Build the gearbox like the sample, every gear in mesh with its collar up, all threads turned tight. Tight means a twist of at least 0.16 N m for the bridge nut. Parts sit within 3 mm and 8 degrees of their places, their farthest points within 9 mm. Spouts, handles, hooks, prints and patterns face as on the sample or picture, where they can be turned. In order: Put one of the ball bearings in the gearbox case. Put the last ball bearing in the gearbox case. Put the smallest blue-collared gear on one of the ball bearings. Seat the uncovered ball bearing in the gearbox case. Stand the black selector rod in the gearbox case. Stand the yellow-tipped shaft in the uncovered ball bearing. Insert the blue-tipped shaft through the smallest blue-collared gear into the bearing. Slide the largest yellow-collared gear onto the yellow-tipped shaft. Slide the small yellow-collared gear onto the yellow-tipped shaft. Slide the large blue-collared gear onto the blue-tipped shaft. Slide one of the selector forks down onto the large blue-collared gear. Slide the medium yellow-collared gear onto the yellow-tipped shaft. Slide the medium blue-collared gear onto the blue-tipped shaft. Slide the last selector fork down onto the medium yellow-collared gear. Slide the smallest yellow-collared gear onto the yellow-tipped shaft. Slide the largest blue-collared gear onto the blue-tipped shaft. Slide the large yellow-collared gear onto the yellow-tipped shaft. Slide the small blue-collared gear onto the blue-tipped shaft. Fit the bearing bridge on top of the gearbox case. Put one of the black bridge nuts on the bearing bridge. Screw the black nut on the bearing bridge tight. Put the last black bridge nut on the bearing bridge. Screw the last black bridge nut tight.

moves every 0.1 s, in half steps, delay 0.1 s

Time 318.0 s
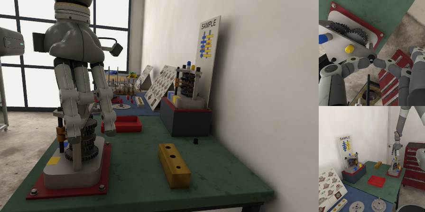C514 R460532342501600499562498421006t500483659i530598675m500513662r470598675e419380379

Rt500514490m500476484r500498501
R498500502t500505497m500491495r500502500
Rt500499500i500501500m500501500r500503499
Rt500498500m500502500
Rt500496500m500504500
Rt500494500m500505500
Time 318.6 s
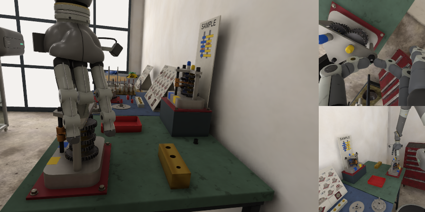C514 R460532342501600499561498421008t500483659i530599675m500515661r470597675e419380379

Rt500496499i500511493m500506499r500513493
Rt500498499i500517489m500503499r500517490
R500498498500492500500t500501499m500499499r500516490
R500500500500456500500i500514490r500516489
